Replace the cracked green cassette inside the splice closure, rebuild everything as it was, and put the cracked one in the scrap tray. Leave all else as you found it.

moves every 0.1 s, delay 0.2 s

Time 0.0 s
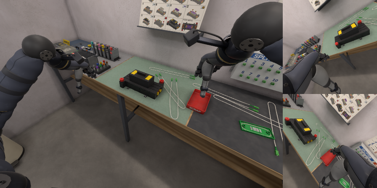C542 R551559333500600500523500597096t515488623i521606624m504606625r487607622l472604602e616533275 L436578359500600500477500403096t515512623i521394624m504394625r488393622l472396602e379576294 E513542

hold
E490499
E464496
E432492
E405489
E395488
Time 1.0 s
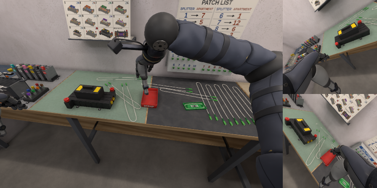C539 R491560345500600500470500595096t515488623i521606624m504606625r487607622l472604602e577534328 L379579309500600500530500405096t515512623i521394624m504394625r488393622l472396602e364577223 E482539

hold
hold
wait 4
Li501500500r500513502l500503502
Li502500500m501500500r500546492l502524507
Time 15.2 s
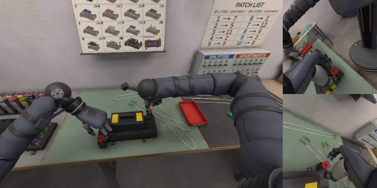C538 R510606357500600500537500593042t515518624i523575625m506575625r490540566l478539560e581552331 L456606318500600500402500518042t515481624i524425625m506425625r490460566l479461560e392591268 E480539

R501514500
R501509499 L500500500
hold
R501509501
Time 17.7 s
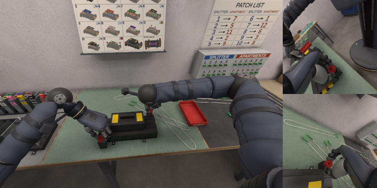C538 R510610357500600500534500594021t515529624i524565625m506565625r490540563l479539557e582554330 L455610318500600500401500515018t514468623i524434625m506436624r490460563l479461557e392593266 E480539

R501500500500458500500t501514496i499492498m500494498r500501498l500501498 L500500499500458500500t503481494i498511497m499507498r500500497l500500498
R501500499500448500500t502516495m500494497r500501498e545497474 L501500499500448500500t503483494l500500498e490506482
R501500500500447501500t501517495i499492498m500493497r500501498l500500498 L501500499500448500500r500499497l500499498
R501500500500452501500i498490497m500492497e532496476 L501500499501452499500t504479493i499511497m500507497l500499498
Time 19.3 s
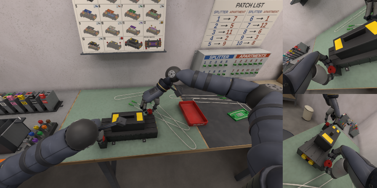C538 R510610357500600500404500473018t516531624i524564625m506564625r490543557l478541552e599558321 L456610318501600501544500410019t512469624i523436625m506436624r490457556l478458551e396593270 E480539

R501500500500490500500t500499500i500501500m500501500r500499500l500500501 L500500502499489500500t500501500i500499500m500499500e503474511
R500500500500496499500t500498500i500502500m501502500l500499501 Lt500501500i500498500m500498500
Rt500497500i500502500m501503500 Lt501502500i500496500m500497500
R501500500500500500500t500497500i500503500m500504500 Lt501503500i500496500m500496500
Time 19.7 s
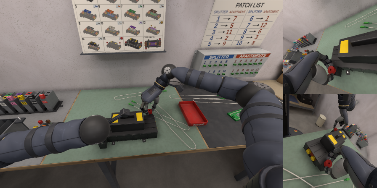C538 R510610357499600500413500451021t516529624i525566625m506565625r490543557l478542552e593559325 L456610318501600501565500424021t511471624i524435625m506436624r490457556l478458551e394572279 E480539

Rt500495500i499504500m500504500r500500502l501499502 Lt503505500i500496500m500495500r500501502l500501501
R500500500m500504500r500500504l501498503 Lt504505500m500497501r500502506l500501503
Rm500501500r500499503l501499502 Lt503503500r500501504
Rr500497504l501498503 Lt502501500r501503504l501502506
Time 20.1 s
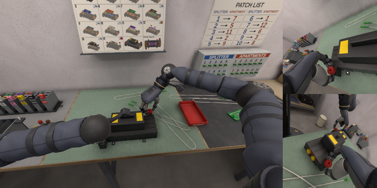C538 R510610357500600500413500451029t516525624i524569625m506570625r490542558l478540553e592559325 L456610318500600500565500424030t512475624i524431625m506431624r490458557l478459551e394571279 E480539

Rr500498504l501499503 Lr501502504l501501503
Rr500498503 Ll500500503
Rr500500502 Lr500500502l500500502
Rr500500502l500500501 L500499499r500500502l501501502
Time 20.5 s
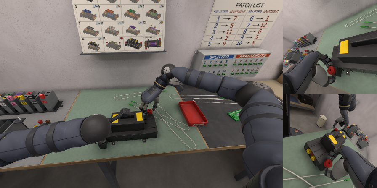C538 R510610357500600500413500451032t515523624i524571625m506570625r490540563l479538557e592559325 L456610318500600500565500424033t515477624i524430625m506430625r491461563l478461557e394571279 E480539

Rl500500501 L500499498r499499502l501501502
hold
Rr500501501l501501501 L500500499
hold
Rl500501501
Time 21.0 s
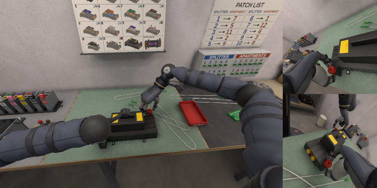C538 R510610357500600500413500451032t515523624i524571625m506570625r490540566l479538559e592559325 L456610318500600500565500424032t515477624i524430625m506430625r490460566l479461559e394571279 E480539

R500500500500507500500 L500500500500506500500e495491498
R500500500500527500500 L500500500500526500500e479482486
R501499499500543500500 L500499499500543500500m500499500
R500498498500545500500 L499499498500546500500
R499499498500542500500 L499499498500543500500e468491466
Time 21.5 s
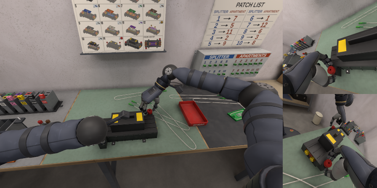C539 R510610357500600500406500467032t515523624i524571625m506570625r490540566l478539560e596559322 L456610317500600500551500414032t515477624i524430625m506430625r490460566l479461559e390567276 E480539

R499500500500540500500 L499500500500540499500
R500500500500539501500 L500500501500539499500
R500500499500538501500e504505496 L500500500501539499500
R500500499500539500500e497515501 L499500500501539499500e489491483
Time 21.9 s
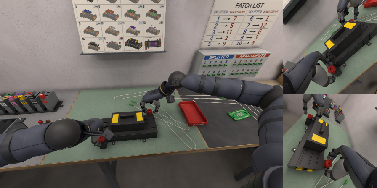C538 R510610357501600500405501531032t515523624i524571625m506570625r490540566l478539560e605556316 L456610317499600499488499401033t515477624i524430625m506429625r490460566l479461559e377563263 E480539

R499500500500540500500e489521507 L499500500500540499500
R499500501500541500500 L499499501500540499500
R500501501500541500500 L499500501500540499500
R500500501500541500500i500499500m500499500 L500499501500541500500m501501500e507509511
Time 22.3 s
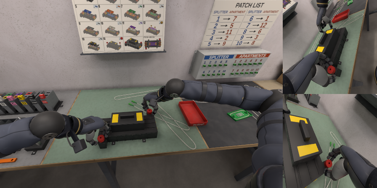C538 R510610357500600500444500583032t515523624i524571625m506570625r490540566l478539560e602562318 L456610317500600500429499430033t515477624i524430625m506429625r490460566l479461559e372560256 E480539

R500500500500544500500t500504500i500495500m500495500 L503499500500545500500t500496500i500505500m501504500
R500500501500549499500 L503500500500550500500i501500500
R499500501500540499500i500495500m500495500 L501500500500540500500i500499500m500505500
R499500500499520499500t499503500i500495500m500496500 L499501500500520500500t500497500m500503500
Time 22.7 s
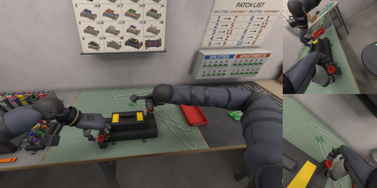C538 R510609357499600500506500600028t516525624i524568625m506568625r490540566l478539560e587566327 L455609318500600500401500487028t515476624i524432625m506433625r490460566l479461559e377564263 E480539

R500500499499493499500t500499500i500499500m500499500e506495498 L500500499500492500500t500497499i499504499m500502499
R501500498500466499500t501508498i499497499m500497498r500500499l501500499 L500500499500466501500t501489497i499509498m500506497r500500498l500499498
R501500498500454499500t501515496i499494498m500493497r500500497l501500497 L500499498500455501500t502481494i499512497m499509495r500500497l501500497
R501500499500455500500t501520494i499491497m500491496 L500499498501455500500t503481494i499509498m499510496l501500497
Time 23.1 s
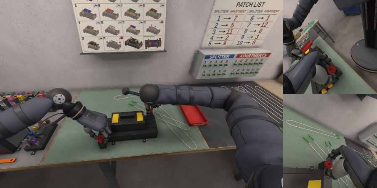C539 R510610357499600500526500597023t515526624i524564626m506565626r490540566l478539560e585567328 L456610318500600500400500506025t515473624i524430625m506435625r490460566l479461559e379565264 E480539

R501499500500458500500t500519494i499489496m499490496r500500497 L500499499501458499500i499509498m499511496r500500497l501499497
R501499500500459500500r500500497l501500498e526490482 L501499499501459499500m500511496r500500497l501500498e495500491
R501500500500459501500t500519494i498489497m499489496l501500498 L501499499500459500500l500500498
R501499500500459501500m500489496r500500497l500500498e514491489 L501499498500459500500r500499497l500500498
